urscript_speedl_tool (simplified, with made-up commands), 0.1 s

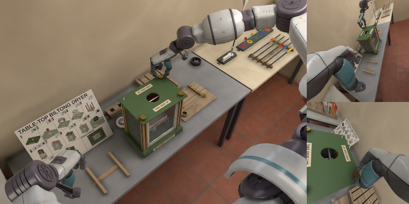R 34 942 1013, 1 100 0, -100 1 7, 13, tips 20 33 153, 24 78 155, 9 56 87. L -253 803 372, 0 100 0, -8 0 -100, 77, tips 21 -9 154, 30 -106 155, 6 -107 154. Base. Camera 1241, 0 75 66, 100 0 0

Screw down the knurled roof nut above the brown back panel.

right: speedl(in_tool([0.000, 0.000, 0.000, 0.00, 0.00, 0.00]), a=5)
right: rq_move(222)
right: set_thumb([-0.058, 0.019, 0.000])
right: set_index([0.053, -0.014, 0.000])
right: set_middle([0.000, 0.000, 0.000])
left: speedl(in_tool([0.000, 0.000, 0.000, 0.00, 0.00, 0.00]), a=5)
left: rq_move(91)
left: set_thumb([0.000, 0.000, 0.000])
left: set_index([0.000, 0.000, 0.000])
left: set_middle([0.000, 0.000, 0.000])
set_base([0.000, 0.000, 0.00])
